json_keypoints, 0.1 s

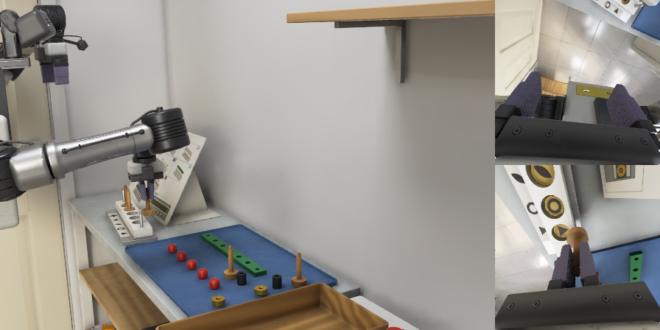R 486 -37 122, 0 -1 -100, 96 -28 0, 11. L 309 140 468, 0 0 -100, 0 -100 0, 94. Base. Camera -292 -1592 596, 58 78 -22, 80 -60 -3
{"right": {"points": [486.1, -36.8, 242.5, 471.5, -33.3, 122.5, 500.9, -41.7, 122.5]}, "left": {"points": [309.2, 140.2, 588.3, 309.2, 83.3, 468.3, 309.2, 197.3, 468.4]}, "base": [0.0, 0.0, 0.000]}

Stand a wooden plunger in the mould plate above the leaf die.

{"right": {"points": [483.0, 15.7, 242.5, 473.6, 18.2, 122.5, 492.9, 12.6, 122.5]}, "left": {"points": [309.2, 140.3, 588.3, 309.2, 83.3, 468.3, 309.2, 197.3, 468.3]}}
